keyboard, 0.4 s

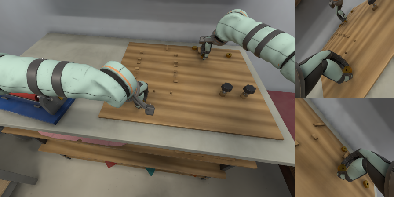R 259 368 543, 0 100 0, 7 0 100, 18, tips 13 24 104, 17 55 105, 3 54 104. L -22 368 274, 1 100 0, -33 0 -94, 19, tips 13 -24 104, 18 -55 105, 4 -56 104. Base. Head 0 34. Camera 400, 0 78 62, 100 0 0

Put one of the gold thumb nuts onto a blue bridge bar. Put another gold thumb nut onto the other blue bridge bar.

R> a55 r45 s49 q24 x14 L> a56 r47 w42 q22 x16 thumb 2 -5 -1 index 0 3 -1 middle 0 2 0
